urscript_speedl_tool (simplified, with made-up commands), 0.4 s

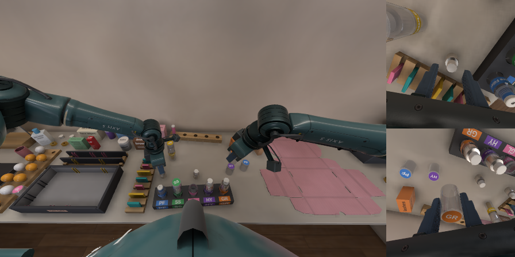R 148 382 284, -17 95 25, -81 1 -59, 33. L -139 491 310, -1 100 0, 31 0 -95, 42. Base. Head 0 41. Camera 1408, 0 66 75, 100 0 0

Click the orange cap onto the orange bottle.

right: speedl(in_tool([0.077, 0.120, 0.013, -0.13, 0.00, -0.45]), a=5)
right: rq_move(185)
left: speedl(in_tool([0.000, 0.000, 0.000, 0.00, 0.00, 0.00]), a=5)
left: rq_move(158)
set_base([0.000, 0.000, 0.000])
set_head([0.00, 0.00])
